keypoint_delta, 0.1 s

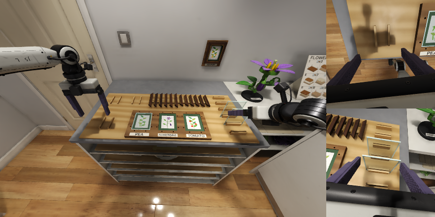R 395 385 377, 2 72 69, 100 0 -3, 112. L -335 378 374, 1 99 -10, 100 0 6, 115. Base. Head 3 43. Camera 502, 0 68 73, 100 0 0

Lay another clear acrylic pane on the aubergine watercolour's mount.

R500500500522500499478500500 L500500500 B500500500
